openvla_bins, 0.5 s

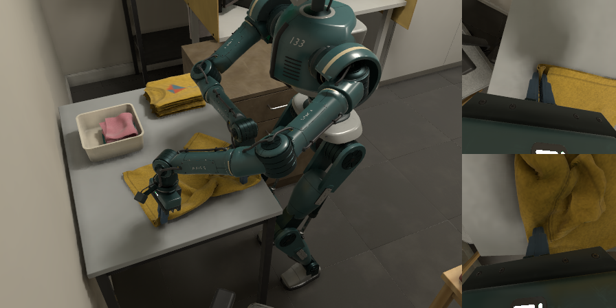R 41 83 1340, 0 73 68, -54 -57 61, 0. L -201 188 1216, -15 78 60, -55 -57 61, 4. Base. Camera 988, 0 -73 -68

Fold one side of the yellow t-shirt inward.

128 128 128 128 128 128 0 117 124 124 124 133 142 6 128 128 128
